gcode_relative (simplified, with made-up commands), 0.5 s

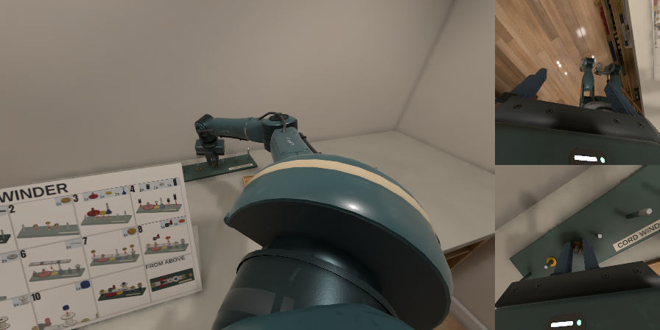R 487 -647 37, 14 -27 -95, -90 -43 -1, 20. L 306 294 338, 0 0 -100, 0 -100 0, 110. Base. Head -66 34. Camera 66 -81 493, 34 -75 -56, -91 -41 0

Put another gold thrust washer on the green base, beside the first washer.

T1 G91 G1 X-0.6 Y-0.4 Z-9.8 A0.0 B0.0 C0.0 S10.5
